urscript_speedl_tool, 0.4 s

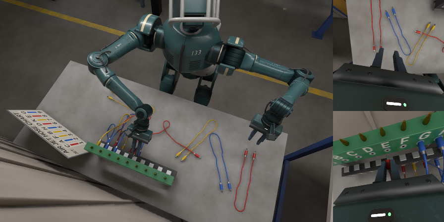R -178 974 228, -26 73 -63, -93 -1 38, 13. L 358 895 254, -18 94 -30, -84 1 54, 28. Base. Camera 1935, -3 91 40, 100 3 0

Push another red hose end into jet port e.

speedl(in_tool([0.007, 0.001, 0.011, 0.00, 0.00, 0.00]), a=5) # right
rq_move(255) # right
speedl(in_tool([0.000, 0.000, 0.000, 0.00, 0.00, 0.00]), a=5) # left
rq_move(190) # left
set_base([0.000, 0.000, 0.000])
